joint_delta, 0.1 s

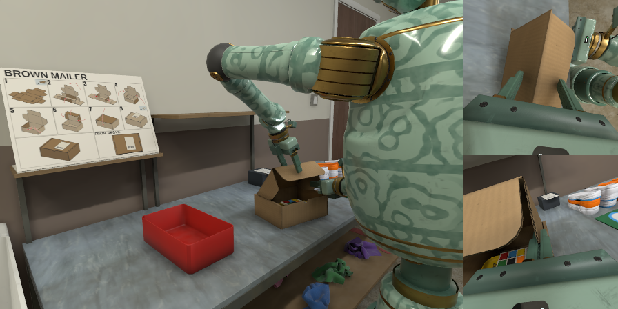R joints 20 25 -69 103 -36 -77 113, 466 -90 117, 98 2 -18, 2 -100 -1, 2. L joints 108 24 -126 101 120 -40 -15, 454 33 202, 2 -43 -90, -100 -4 -1, 69. Torso joints 387. Base. Camera -324 652 422, 89 -43 -17, -44 -90 -2

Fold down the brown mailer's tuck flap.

R500498504502510496493498 L489493484491444534510500 B500500500
